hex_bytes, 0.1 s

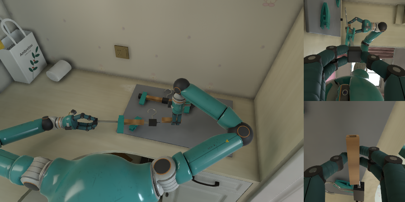R 109 871 654, -6 100 -1, 4 0 -100, 14, tips 0 -17 145, 12 14 146, -12 13 147. L -298 858 636, 100 -4 2, -4 -100 1, 20, tips 0 19 145, 12 -18 146, -12 -18 146. Base. Camera 987, 0 74 67, 100 1 0

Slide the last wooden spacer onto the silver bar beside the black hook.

800800800800800800FFF800800800800800800800800800800800800800800800F54800800800800800800800800800800800800
